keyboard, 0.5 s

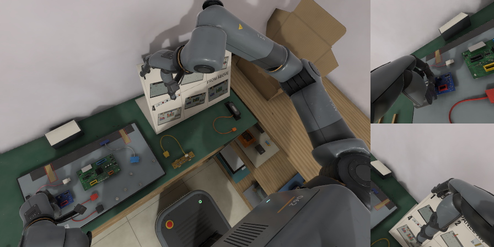R 4 458 350, 0 100 0, -74 0 67, 96, tips 17 -13 122, 29 106 123, 6 107 125, -18 107 121. L -292 704 21, -2 100 3, 77 4 -63, 0, tips 17 -39 107, 24 -50 108, 6 -44 69, -13 -41 62. Base. Camera 733, 16 89 43, 98 -18 0

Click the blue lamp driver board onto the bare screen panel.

L> d1 f10 s1 thumb 0 -3 0 index 0 3 -1 middle 0 0 -4 ring 0 -1 -4
